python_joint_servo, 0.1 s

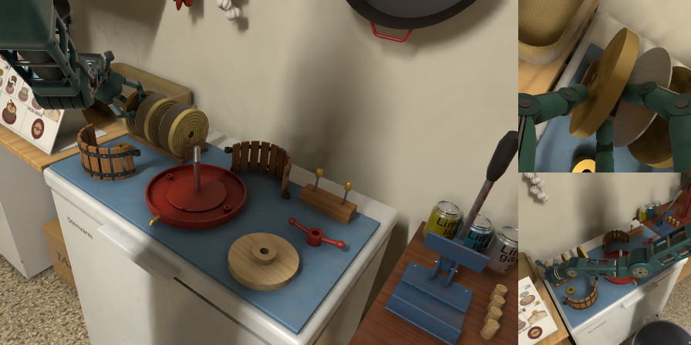R joints -37 38 47 3 -28 120, 652 332 128, 69 -14 -71, -21 -98 0, 38, tips 0 -27 152, 24 14 152, -24 14 152. Torso joints 811. Base. Camera -188 -418 611, 78 30 -54, 41 -91 8
arm.servo_j([-0.640, 0.666, 0.819, 0.046, -0.489, 2.090])
arm.gripper.move(0.038)
arm.move_thumb(0.000, -0.027, 0.152)
arm.move_index(0.024, 0.014, 0.152)
arm.move_middle(-0.024, 0.014, 0.152)
torso.move(0.811)
base.move(0.000, 0.000, 0.000)

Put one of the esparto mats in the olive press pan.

arm.servo_j([-0.635, 0.673, 0.800, 0.057, -0.477, 2.078])
arm.gripper.move(0.030)
arm.move_thumb(0.000, -0.022, 0.152)
arm.move_index(0.020, 0.012, 0.152)
arm.move_middle(-0.020, 0.012, 0.152)
